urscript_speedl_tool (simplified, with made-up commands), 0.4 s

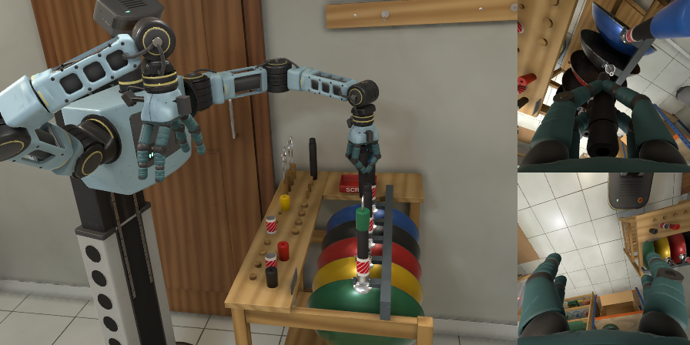R -188 354 889, 0 100 0, 46 0 89, 112, tips 19 -66 131, 19 66 131, -19 66 131, -19 -66 131. L 256 627 1405, 0 100 0, 96 0 28, 0, tips 19 4 131, 19 -7 131, -19 -6 130, -19 5 130. Base. Camera 847, -3 40 91, 100 8 0

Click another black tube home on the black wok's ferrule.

right: speedl(in_tool([-0.001, 0.001, 0.000, 0.00, 0.00, 0.00]), a=5)
right: rq_move(0)
right: set_thumb([0.000, 0.000, 0.000])
right: set_index([0.000, 0.000, 0.000])
right: set_middle([0.000, 0.000, 0.000])
right: set_ring([0.000, 0.000, 0.000])
left: speedl(in_tool([-0.001, 0.043, 0.026, 0.00, 0.00, 0.00]), a=5)
left: rq_move(254)
left: set_thumb([0.000, 0.000, 0.000])
left: set_index([0.000, 0.000, 0.000])
left: set_middle([0.000, 0.000, 0.000])
left: set_ring([0.000, 0.000, 0.000])
set_base([0.000, 0.000, 0.000])
